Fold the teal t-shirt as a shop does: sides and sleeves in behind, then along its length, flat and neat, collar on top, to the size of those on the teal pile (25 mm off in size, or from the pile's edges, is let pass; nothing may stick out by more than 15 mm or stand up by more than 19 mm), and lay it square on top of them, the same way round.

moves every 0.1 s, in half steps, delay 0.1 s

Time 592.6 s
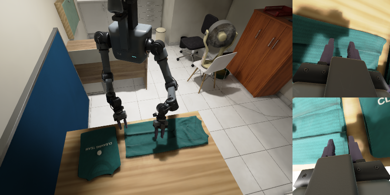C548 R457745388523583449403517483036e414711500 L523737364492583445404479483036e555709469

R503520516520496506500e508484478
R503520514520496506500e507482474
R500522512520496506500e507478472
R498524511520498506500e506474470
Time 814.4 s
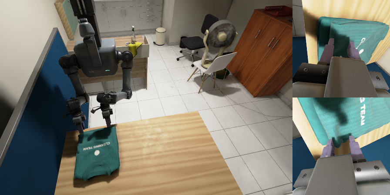C548 R383735377511589456520454413039e355744466 L429735390511589455520454413036e454742478

R500502500
hold
Re495494503 L500502500e501494504
Re493488507 Le504488507
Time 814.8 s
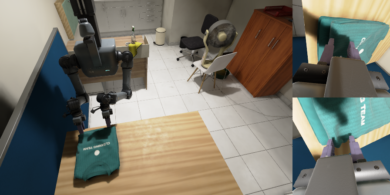C548 R383735377511589456520454413039e355744466 L429735390511589455520454413036e454742478

Re492484510 Le508484509
Re488482513 Le510480510
R500502500e486478513 Le513476512
Re484474513 Le515474513
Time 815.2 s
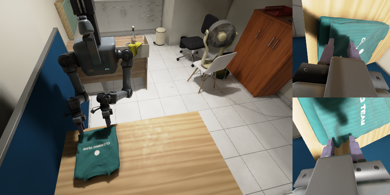C548 R383735377510589456520454413039e353741468 L429735390511589455520454413036e455738480

Re483472516 Le515470513
Re481470516 Le517468515
Re480468514 Le519466512
Re480468514 Le517466513
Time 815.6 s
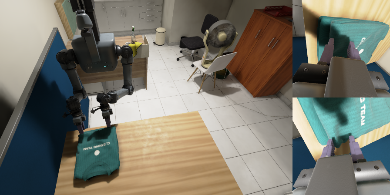C548 R383735377510589456520454413039e350735471 L429735390511589455520454413036e459732483

Re482466512 Le518464511
Re480466512 Le518464511
Re480466510 Le518464511
Re482466510 Le518464509
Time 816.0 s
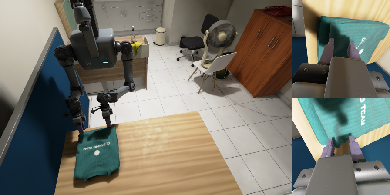C548 R383735377510589456520454413039e345727474 L429735390511589455520454413036e463724485

Re483468508 L500500500e516466507
Re485472505 Le513472505
R502498502e489478504 Le509476504
Re491484504 Le507482503
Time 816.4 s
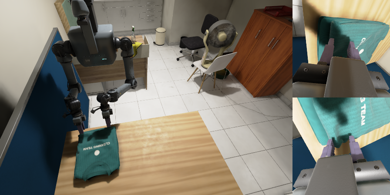C548 R383735377510589456520454413039e341720476 L429735390511589455520454414036e467716487

L500498500
Re498494500 Le502494502
hold
R500498498
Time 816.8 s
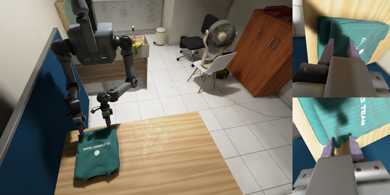C548 R383735377510589456520454413039e340718476 L429735390511589455520454413036e468714487

hold
hold
R500500502502500502500 L500500500502500502500
R498502502504500501503 L500502500504500501500
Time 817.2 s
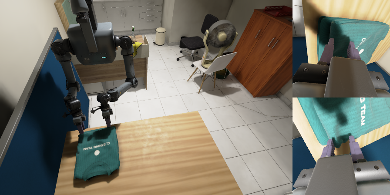C548 R383735377510589456520455413039e340717476 L429735390511589455520454413036e468713487

R497506505506500501500 L498508502506500501500
R497508507511500502504 L499510504509500502500
R495510507513500503500 L499512504511500502500
R495512507515500505505 L498516502511500502500
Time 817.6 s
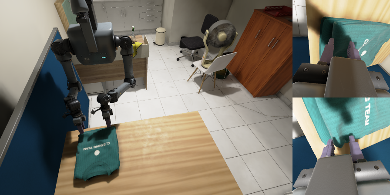C548 R382737378509592462521461410040e343717476 L429737391509591461521460411036e464714487

R495516505515502505500 L498518502511500504500
R497516505515502505500 L497518505513500503500
R497516505515500505500 L497518505513500503500
R497516505515500503500 L498516502511500504500
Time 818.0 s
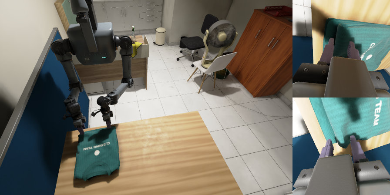C548 R381740379506596473521472406044e347716474 L429741391507595469521469407036e459714487

R499518504511500502503 L500518500509502502500
R500518502 L500518500506502501500
R500520500 L500518502
R498520500 L500518502
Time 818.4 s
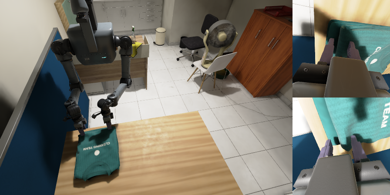C548 R381744380505598479522478405047e349715472 L428745391505597475521475406036e455714486

R498522502 L500520500
R500522502502500500500 L500518500
R502520500 L500516500
R502516500 L500514500
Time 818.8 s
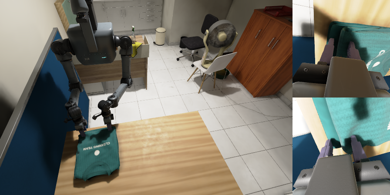C548 R381749380505598480522479405047e348716473 L428749392505597475521474406036e457714487

R500514500 L500510500
R498508500 L500506500
L500504500
R500502500
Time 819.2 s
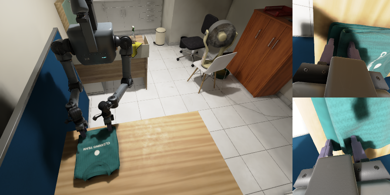C548 R381751380505598480522479405047e347716473 L428751391505597475521474406036e458714487

hold
hold
hold
R500500500500500502497 L500500502500500500497
L500500500
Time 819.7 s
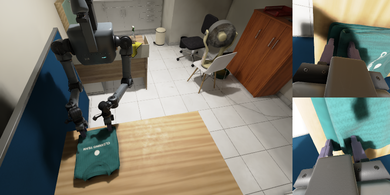C548 R381751380505598480522479405047e347716473 L428751392505597475521474406036e458714487

R498500500500500500495
R500500500498500498495 L500498498498500498497
R502500498493500497500 L500500498493500497495
R501502496489500498495 L502502498489500498500
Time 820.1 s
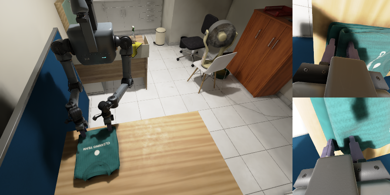C548 R381751379505597478522477405039e346716473 L428751391506596473521472406028e458714487

R501502494487500497500 L502502498487498498496
R501500494485500495495 L501500496485498497500
R503500493483500495500 L501500496483500495496
R503502495481500496495 L501500496483500495500
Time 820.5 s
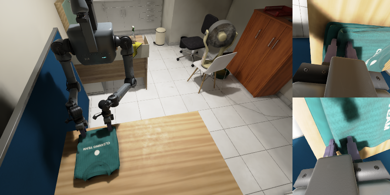C548 R381751378507594467521467408029e341717475 L429751390509593463521462410021e466714488

R503502495480500494500 L501500496483500497496
R501502496478500494495 L501500496483500497500
R501502494478500494500e441496510 L502500498483500495497
R501500494481500496495 L501500496485500497500e542484494
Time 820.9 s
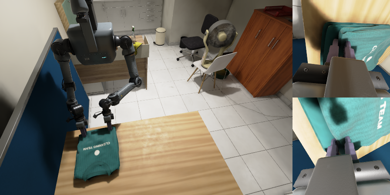C548 R382751377510588453519452415021e330717478 L429751389511586451519450416015e477712487

R501500494483500497500 L503500495487500498495
R499500496487500497495 L499500496489502498500
R501500496491500498500 L501498496493500497497e512494498
R502500498496500499496 Le500502502
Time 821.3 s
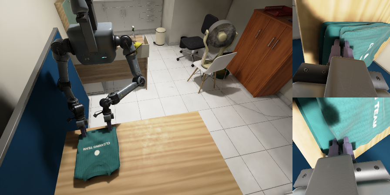C548 R382751376513581443518442421013e320716478 L429751389513581443518442421009e485708485

R500500498500500500500 L500502500500500500497
R500500498502500500497
R502500498500500500500
hold
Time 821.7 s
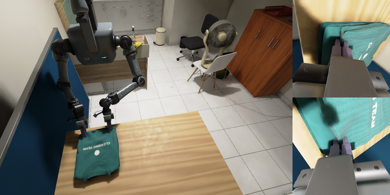C548 R382751376513581443517441421010e320716478 L429750388513581443518441421007e485708485

hold
R500502500500500500497
hold
R500504500
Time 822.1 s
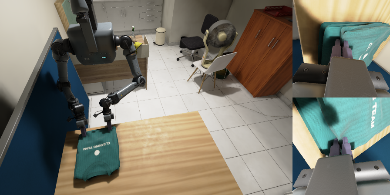C548 R382750376513581442518441421009e319716478 L429751389513581443518441421007e485708485

hold
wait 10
R497504496 L497502496 B499501500
R494504493 L494502493 B497503500
R492504489 L494502489 B496505500
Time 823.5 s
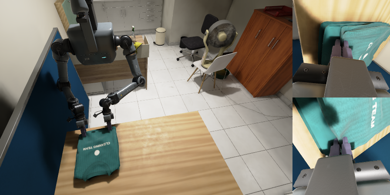C548 R382751376513581442518441421009e319716478 L429751388513581443518441421007e485708485

R491504486 L491502487 B494506500
R488502482 L490500482 B493507500
R486502480 L488500480 B492508500
R485504478 L485500478 B491510500
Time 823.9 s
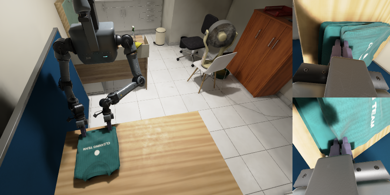C548 R382750376513581442518441421009e322716480 L429751388513581443518442421007e484708485

R483504477 L485502477 B490510500
R483504477 L483502477 B490511500
R481504475 L481500475 B490511500
R482502473 L483500475 B490511500
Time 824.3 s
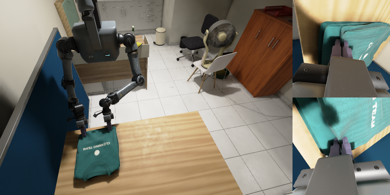C548 R382751376513581442518441421009e328716484 L429751388513581443518442421007e483707486

R483504475 L485502477 B490510500
R483504477 L485502477 B490510500
R485504478 L485502478 B491509500
R488504482 L488500482 B492508500
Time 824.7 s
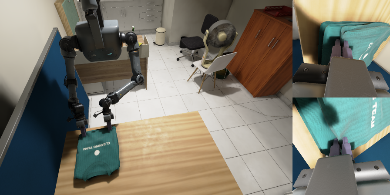C548 R382751376513581442518441421009e333715486 L429751388513581443518442421007e482706487

R489502484 L489500486 B494507500
R491504487 L492502489 B495505500
R494504491 L496502491 B496504500
L497502495
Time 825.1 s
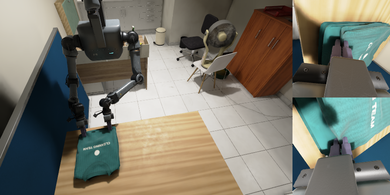C548 R382750376513581442518441421009e336714488 L429751389513581443518441421007e482705488

hold
hold
hold
hold
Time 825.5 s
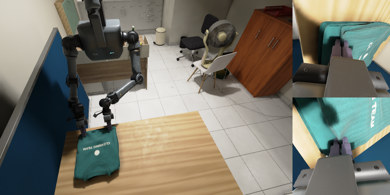C548 R382750376513581442518441421009e336714488 L429751388513581443518441421007e481704488

R500500500500500500500 L500500500
hold
hold
hold
R500500500 L500500500
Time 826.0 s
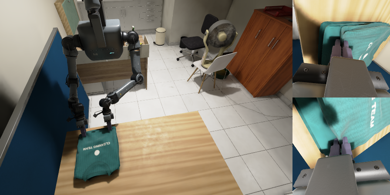C548 R382750376513580442518441422009e336714488 L429751388513581443518442421007e481704488

R500498500 L500498500
R500496502 L500494500
R500492502 L500494502
R499492504 L500494502
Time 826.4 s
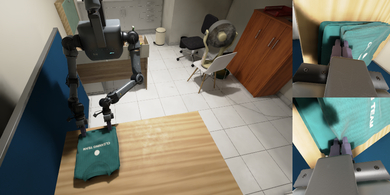C548 R382749376513581442518441421008e336714488 L429750388513581443518441421007e481704488

R499494504 L501494504
R499496504 L499496504
R499498506 L499498504
R500498508 L499496506
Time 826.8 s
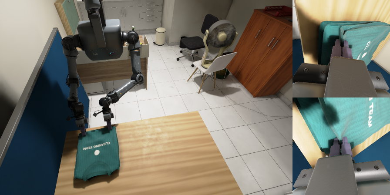C548 R382748377513581442518441421008e336715489 L429749389513581443518442421007e482704489

R498498511 L500496508
R498498511 L500500508
R498500511 L500500508
R500500508 L500500508
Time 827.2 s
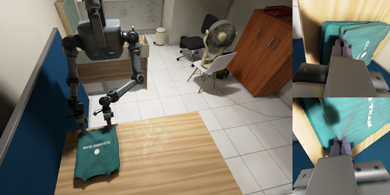C548 R381748379513581442518441421008e336715490 L429748391513581443518442421007e482705489

R499500506 L501500506
hold
hold
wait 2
R500500502502500500500 L500500502502500500500
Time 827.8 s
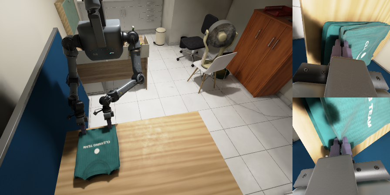C548 R381748380513581442518441421008e335715492 L429748392513581443518442421007e483705490

R500500502504500501500 L500500502504500501500
R500500500509500502500 L500500500509500502500
R498498502513500503500 L498498500513500503500
R498496502515500503500 L498496502515500503500
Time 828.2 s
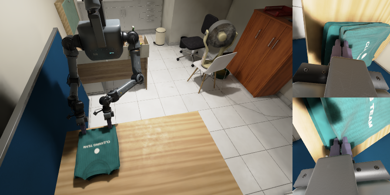C548 R381748380512583445518444419008e338716491 L429748392512583446518445419007e481706490

R498498502517500505500 L501498504517500503500
R501500504517502505500 L500500502517500505500
R500498502517502505500 L498500502517500505500
R498498502517500505500 L499498504517500503500
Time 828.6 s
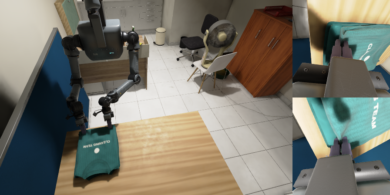C548 R381747381510589456519455413008e347715487 L429747392510590457520456413007e474707491

R499498504517500505500 L501498504517500503500
R499498504517500505500 L500498502515500503500
R499498504517500505500 L498498502515500505500
R498498502517500505500 L499500504517500505500
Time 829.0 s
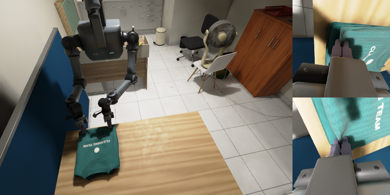C548 R381747382507595468521467408008e355713482 L429747393507595468520467408007e467706490

R500498502515502503500 L501500504515500503500
R500498502511500502500 L500498502511500502500
R501500504507500503500 L498498502506500501500
hold
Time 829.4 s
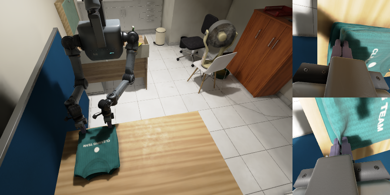C548 R381746382505598478521478405008e360710478 L429747393505598479521478405007e462704488

R498500502502500500497 L500500500
hold
R500500500500500500505
hold
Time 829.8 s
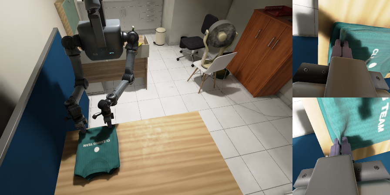C548 R381746382505598480521479404008e360710477 L429747393505598480521479404007e461703487

hold
hold
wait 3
R500504500 L500504502
R498506502 L500506502
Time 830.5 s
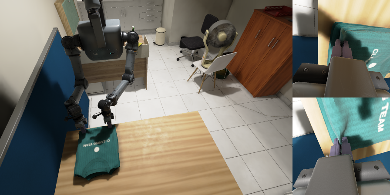C548 R381747382505598480521479405008e360710477 L429747393505598479521479404007e461703487

R499508504498500500500 L500508502498500500500
R501510504 L498508502
R501510504498500498500 L499510504498500498500
R498510502498500498500 L500510502
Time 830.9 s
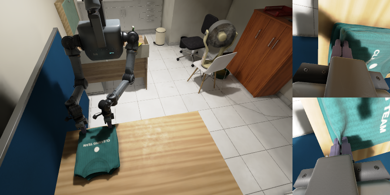C548 R381749383505598478521478405008e359711478 L429748394505598478521478405007e462704488

R498510502498500498500 L500508502498500500500
R498508502498500500510 L498506502498500500505
R499506504500500500504 L499506504
R499506506500500500510 L499506506500500500511
